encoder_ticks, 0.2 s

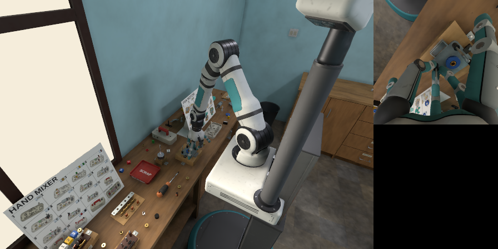R joints 26 35 130 1 15 -16, 403 -163 75, 0 0 -100, 98 -18 0, 9, tips 0 -11 147, 102 -33 138, 8 11 147, -8 10 147, -101 -33 139. Torso joints 742. Base. Camera -15 674 958, 40 -69 -60, -86 -51 2
2340,2444,3524,2058,2223,1862,9,0,-11,147,102,-33,138,8,11,147,-8,10,147,-101,-33,139,742,0,0,2048

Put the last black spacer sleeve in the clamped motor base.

2339,2459,3521,2059,2210,1862,0,0,-9,146,102,-33,138,6,10,146,-8,9,146,-101,-33,139,742,0,0,2048
